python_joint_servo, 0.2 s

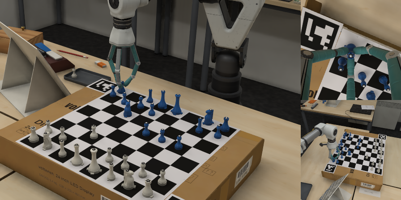R joints 114 61 -105 129 96 -86 -6, 495 -244 136, 0 0 -100, 30 95 0, 11, tips 0 -12 199, 10 6 199, -10 6 199. Torso joints 254. Base. Camera 1760 398 815, -82 -35 -46, -41 91 4
arm.servo_j([1.996, 1.071, -1.831, 2.256, 1.684, -1.493, -0.103])
arm.gripper.move(0.011)
arm.move_thumb(0.000, -0.012, 0.199)
arm.move_index(0.010, 0.006, 0.199)
arm.move_middle(-0.010, 0.006, 0.199)
torso.move(0.254)
base.move(0.000, 0.000, 0.000)

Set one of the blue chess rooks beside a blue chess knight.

arm.servo_j([2.005, 1.072, -1.823, 2.255, 1.696, -1.502, -0.104])
arm.gripper.move(0.000)
arm.move_thumb(0.000, -0.008, 0.199)
arm.move_index(0.007, 0.004, 0.199)
arm.move_middle(-0.007, 0.004, 0.199)
